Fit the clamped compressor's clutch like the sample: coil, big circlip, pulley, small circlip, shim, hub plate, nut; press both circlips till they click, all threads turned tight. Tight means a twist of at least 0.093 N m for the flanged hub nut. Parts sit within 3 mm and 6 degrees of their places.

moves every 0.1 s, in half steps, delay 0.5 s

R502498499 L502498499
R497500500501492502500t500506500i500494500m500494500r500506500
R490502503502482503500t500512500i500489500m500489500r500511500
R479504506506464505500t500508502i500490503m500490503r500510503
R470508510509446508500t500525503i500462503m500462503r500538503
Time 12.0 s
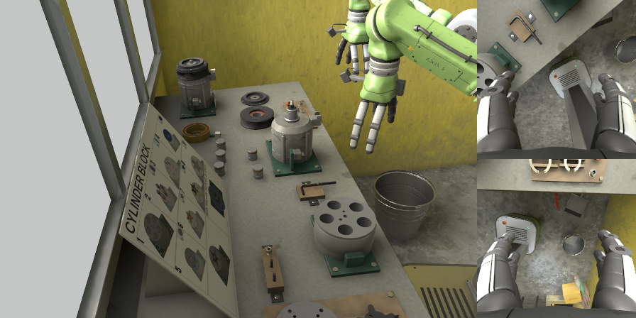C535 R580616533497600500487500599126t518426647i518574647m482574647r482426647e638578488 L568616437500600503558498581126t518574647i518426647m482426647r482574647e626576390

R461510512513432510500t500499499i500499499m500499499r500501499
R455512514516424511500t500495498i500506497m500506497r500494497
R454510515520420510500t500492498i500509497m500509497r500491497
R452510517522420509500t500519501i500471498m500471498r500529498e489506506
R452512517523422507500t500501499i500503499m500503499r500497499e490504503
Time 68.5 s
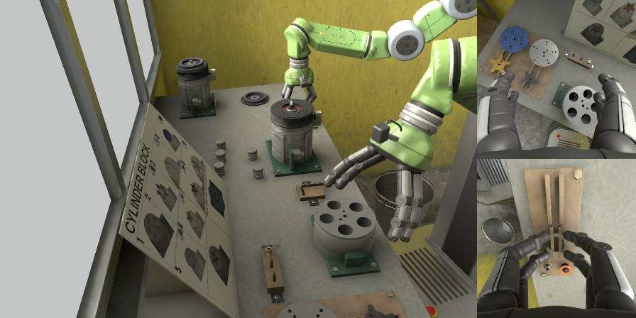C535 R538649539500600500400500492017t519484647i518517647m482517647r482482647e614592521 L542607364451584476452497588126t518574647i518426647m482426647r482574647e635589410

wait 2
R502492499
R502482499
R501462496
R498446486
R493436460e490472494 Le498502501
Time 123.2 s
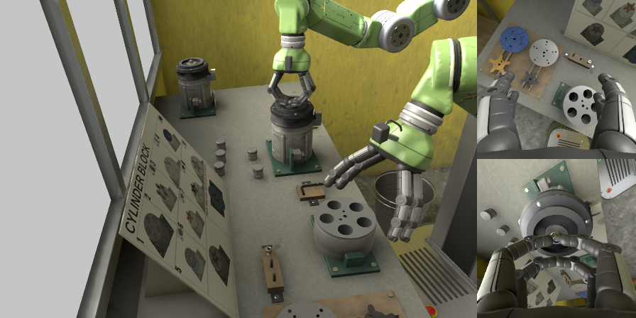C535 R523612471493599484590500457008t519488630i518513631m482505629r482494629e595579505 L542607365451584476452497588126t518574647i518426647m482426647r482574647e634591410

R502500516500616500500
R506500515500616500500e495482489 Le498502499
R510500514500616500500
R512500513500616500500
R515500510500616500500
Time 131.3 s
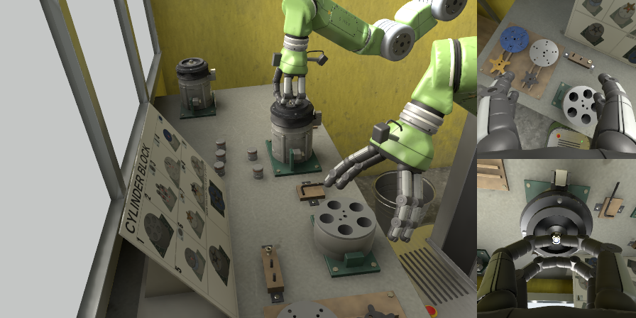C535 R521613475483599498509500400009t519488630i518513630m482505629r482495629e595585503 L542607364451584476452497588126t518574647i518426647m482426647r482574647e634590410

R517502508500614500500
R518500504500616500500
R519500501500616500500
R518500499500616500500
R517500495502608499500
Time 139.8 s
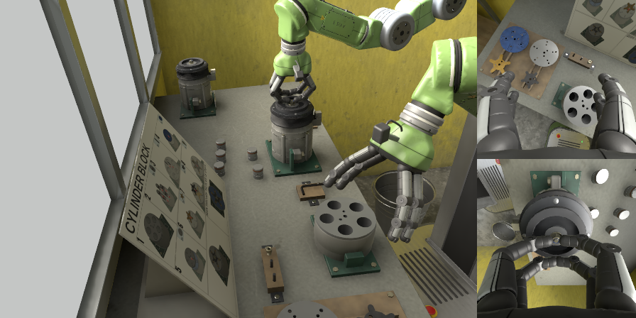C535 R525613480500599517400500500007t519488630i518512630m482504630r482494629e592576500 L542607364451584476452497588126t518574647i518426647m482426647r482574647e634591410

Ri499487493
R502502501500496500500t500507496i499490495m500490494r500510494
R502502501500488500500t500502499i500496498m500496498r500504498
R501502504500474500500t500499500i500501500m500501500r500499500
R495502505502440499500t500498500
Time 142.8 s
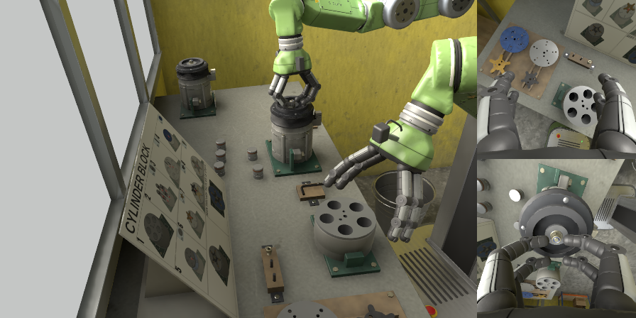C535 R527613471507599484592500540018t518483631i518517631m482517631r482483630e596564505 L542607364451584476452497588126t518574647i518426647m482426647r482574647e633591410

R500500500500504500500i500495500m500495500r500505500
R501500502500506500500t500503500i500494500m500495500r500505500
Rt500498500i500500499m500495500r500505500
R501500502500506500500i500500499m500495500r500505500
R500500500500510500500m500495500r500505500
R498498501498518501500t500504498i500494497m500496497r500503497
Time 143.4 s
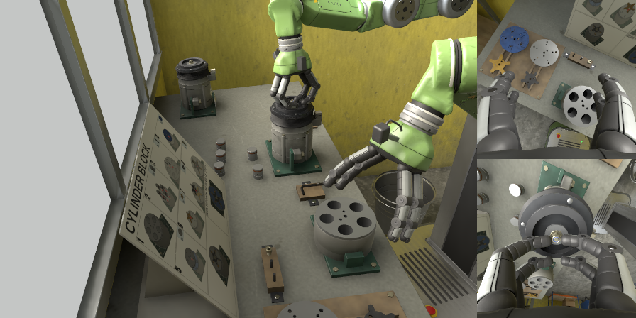C535 R527613471507599485590500543010t518487631i518514631m482513631r482487631e595563505 L542607364451584476452497588126t518574647i518426647m482426647r482574647e634591410

R498498499498532501500t500510495i500486492m500489492r500511492
R496498499500548500500t500514492i500479487m500482486r500517486
R492498500500572500500t500513492i500478485m500482486r500518487
R488500501500590500500t500514492i500477485m500481487r500518488
R486500504500600500500t501514491r500519487
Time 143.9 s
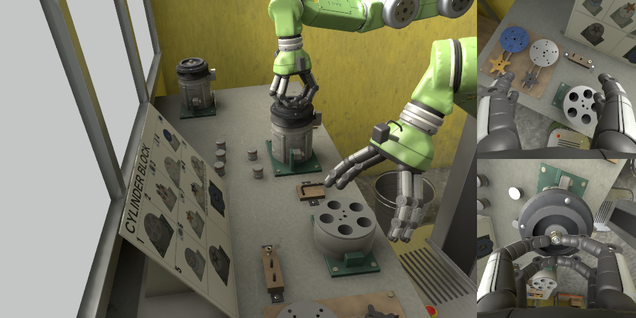C535 R527613471506599484593500536012t518485631i518514631m482507631r482493631e595563505 L542607364451584476452497588126t518574647i518426647m482426647r482574647e633591410

R487500506500602500500
R490500509500602500500i500477484
R493500512500602500500
R495500514500602500500
R498500515500602500500
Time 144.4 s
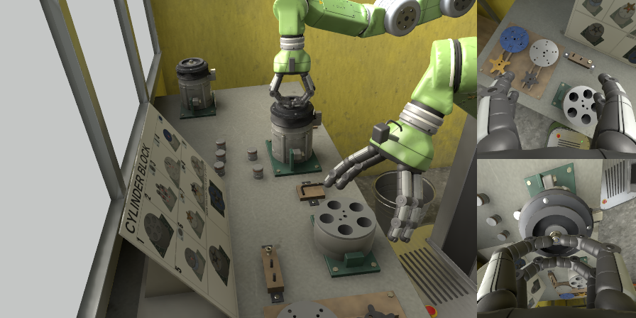C535 R524613471496599483597500477007t518488630i518512631m482505629r482495629e597569506 L542607364451584476452497588126t518574647i518426647m482426647r482574647e634591410

R500500516500602500500
R502500516500602500500
R506500513500592500500
R507500511500580500500
R509500510500574500500
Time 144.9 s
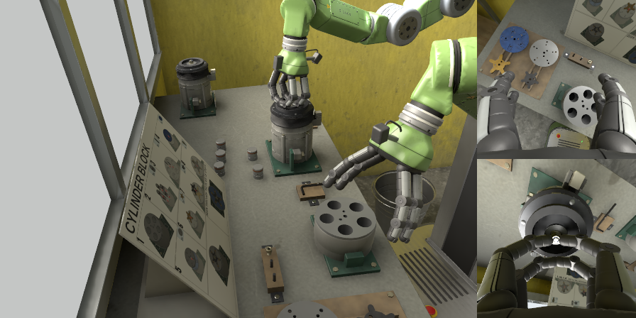C535 R520613473484599493541500409007t519488630i518512631m482505629r482495629e599575505 L542607364451584476452497588126t518574647i518426647m482426647r482574647e634591410

R510500508500572500500
R510500508500572500500
R512500507500572500500
R512500505500574500500
R512500505500574500500
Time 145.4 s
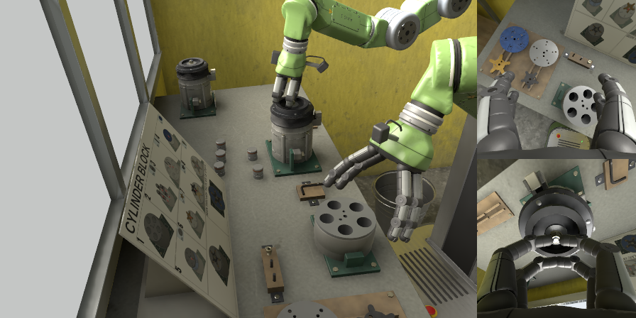C535 R520613478484598507461500408007t519488630i518512631m482505629r482495629e597577503 L542607365451584476452497588126t518574647i518426647m482426647r482574647e634591410

R512500505500572500500
R512500505500568500500
R507500504500544500500
hold
hold
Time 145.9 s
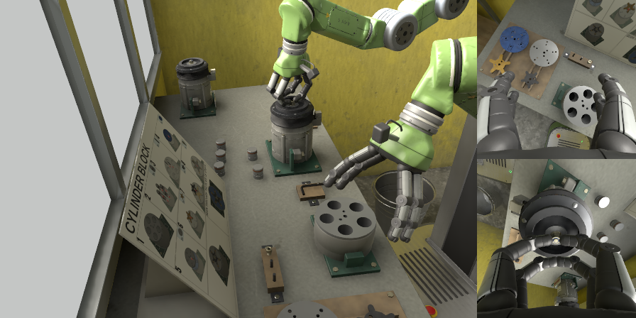C535 R523613480491598515413500451008t519487631i518512631m482505629r482495629e595577501 L542607364451584476452497588126t518574647i518426647m482426647r482574647e634591410

R503500503500500500500t499515489i501477483
Ri501477484
Ri501477483
Ri502477484
R502500506i502477484
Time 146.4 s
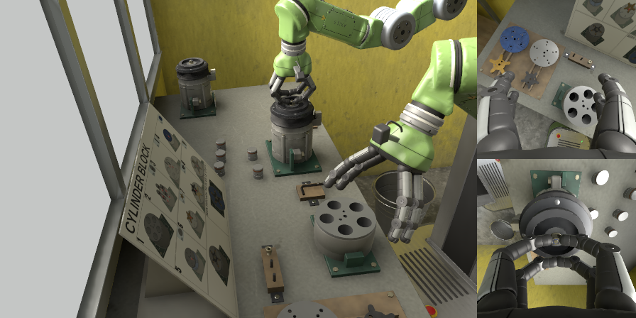C535 R524613480497598517401500487008t519488631i518512631m482505629r482495629e593575500 L542607364451584476452497588126t518574647i518426647m482426647r482574647e634591410

Ri502477484
Ri502477484
Ri502477484
R502500506500502500500i502477484
R505500505500520500500i502477484
R508500506500542500500i502477484
R510500506499554498500i502477484
R511500503499556498500i502477484
R513500501500556500500i502478485
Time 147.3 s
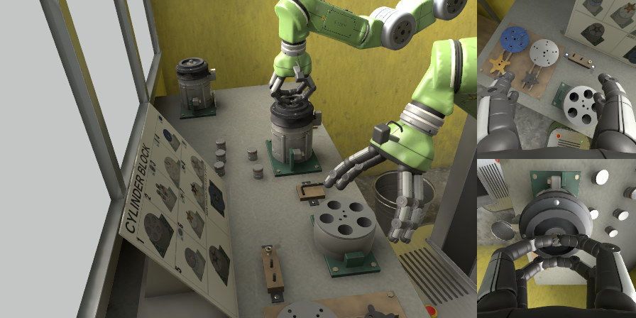C535 R524613480497598517401499488008t518487631i518512631m482505629r482495629e593576500 L542608364451584476452497588126t518574647i518426647m482426647r482574647e634591410

R513500501500554500500t500515490i502478485
R509500502500536500500i502477485
Ri502477484
Ri502477484
Ri502477484
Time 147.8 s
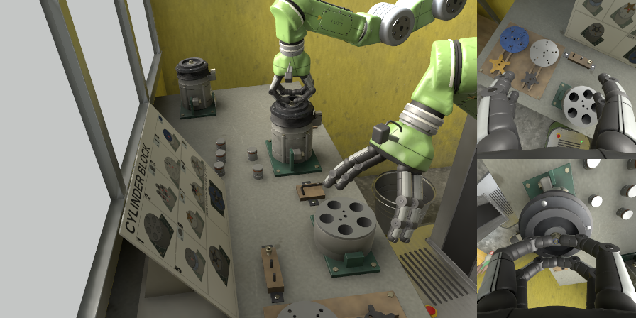C535 R526613480504598517403500524007t518488631i518511631m482505629r482495629e592572500 L542607364451584476452497588126t518574647i518426647m482426647r482574647e634591410

Ri501477484
Ri501477484
Ri501477484
Ri501477484
Ri501477484
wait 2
Rt501508495i501487493m500490494r500510494
R505498505t500501500i500499500m500499500r500501500
Rt500499500i500501500m500501500r500499500
R505496503t500498500i500502500m500501500r500499500
Rt500497500i500502500m500501499r500498499
R502492501t500497500i500503500m500502500
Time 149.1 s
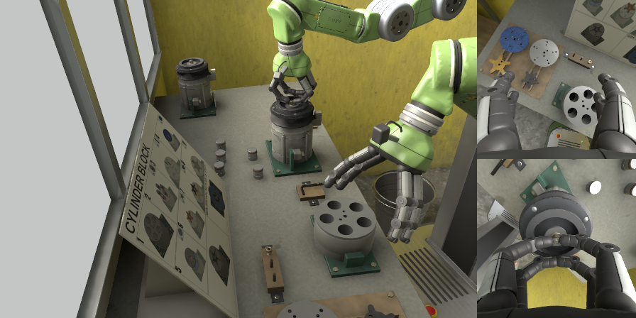C535 R527613479508598516412500548007t517488631i518512631m482505629r482495629e591570500 L542608364451584476452497588126t518574647i518426647m482426647r482574647e634591410

R501476502t500493500i500507499m500511500r500490500
R498462509t500488501i500512499m500517501r500484501
R494466533500498508500t501488501i500513500m500518501r500482502
R488480563500498516500i500508500
R478492595502496522500e527532536
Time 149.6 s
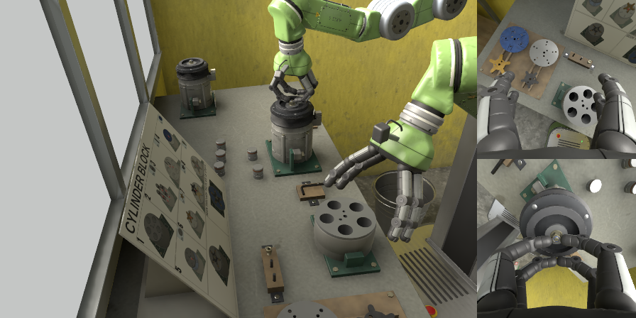C535 R528613480508598516412500548011t518486631i518514632m482507630r482493629e591569500 L542607365451584476452497588126t518574647i518426647m482426647r482574647e634591410

R471498616501496527500t500500499
R470500626502496529500
R471500628504496530500
R470502626504496530500
R470504624504496530500
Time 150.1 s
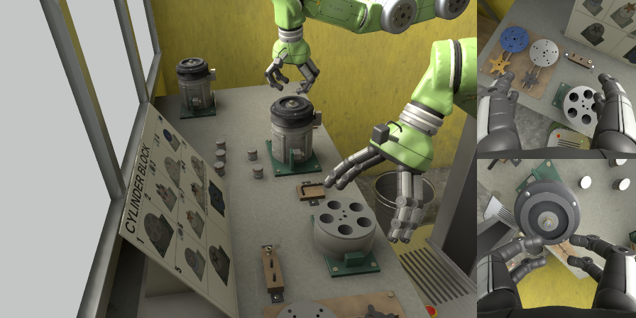C535 R526606486502599516412495547038t518472632i518527631m482526631r482475631e593566503 L542608364451584476452497588126t518574647i518426647m482426647r482574647e634591410

R468502627502494531500e524532535
R470502624502494531500
R472502618504496528500
R476502602503498526500
R481502576501498520500
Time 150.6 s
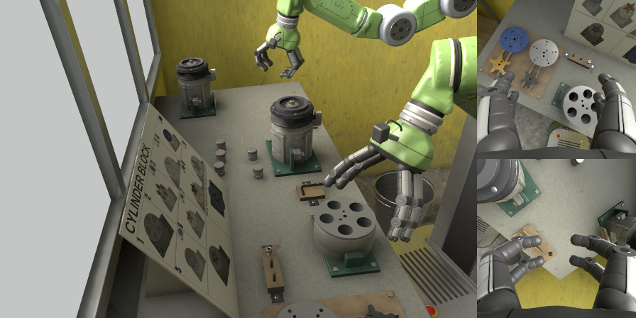C535 R517606518477596516415472544039t518472631i518528631m482528631r482472631e601579514 L542607364451584476452497588126t518574647i518426647m482426647r482574647e633592410

R487500551502498514500
R494498524
R500498506
hold
hold
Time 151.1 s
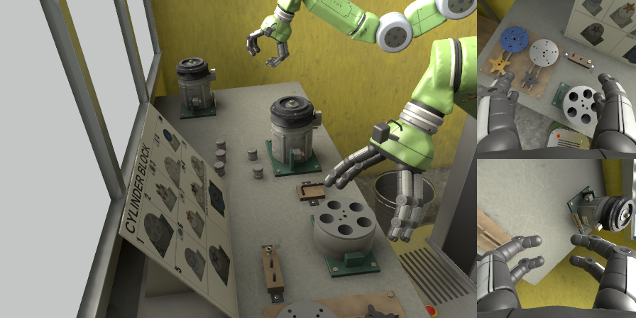C535 R508607549453587516423451540039t518472631i518528631m482528631r482472631e605586523 L542607365451584476452497588126t518574647i518426647m482426647r482574647e633592410

hold
hold
hold
hold
hold
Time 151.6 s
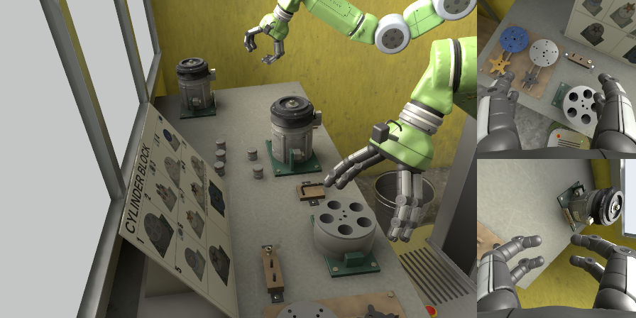C535 R506607556448584516425446539039t518472631i518528631m482528631r482472631e605588525 L542607364451584476452497588126t518574647i518426647m482426647r482574647e633592410

hold
hold
hold
hold
hold
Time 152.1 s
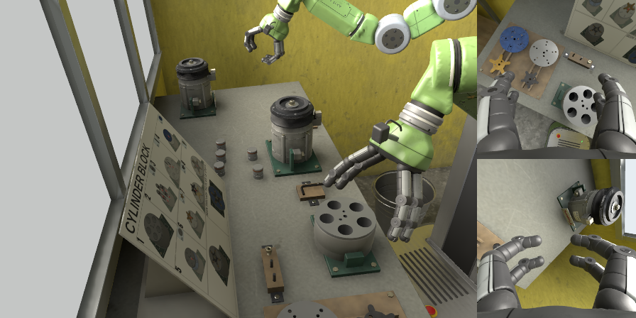C535 R506607556448584516425446539039t518472631i518528631m482528631r482472631e605588525 L542607365451584476452497588126t518574647i518426647m482426647r482574647e633592410

hold
hold
hold
hold
hold
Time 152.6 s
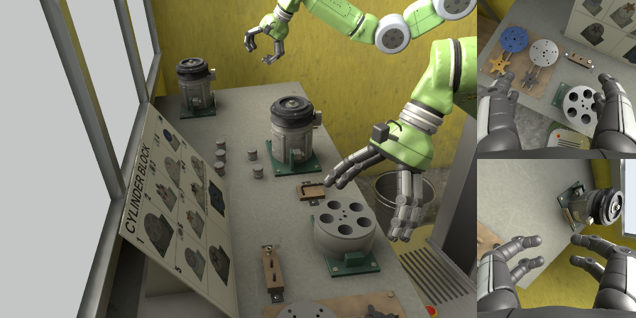C535 R506607555448584516425446539039t518472631i518528631m482528631r482472631e605588525 L542607365451584476452497588126t518574647i518426647m482426647r482574647e633592410

done
